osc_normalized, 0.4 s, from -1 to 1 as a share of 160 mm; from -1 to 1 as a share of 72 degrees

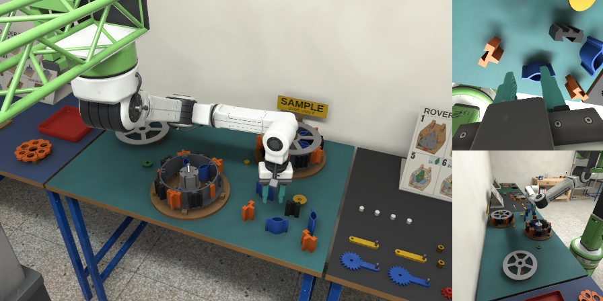R 606 -313 114, -1 0 -100, 41 -91 -1, 38. Base. Camera -287 -543 984, 73 32 -60, 40 -92 0

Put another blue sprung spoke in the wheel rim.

[0.158, -0.610, -0.103, 0.005, -0.001, -0.073, 0.20, 0.000, 0.000, 0.000]
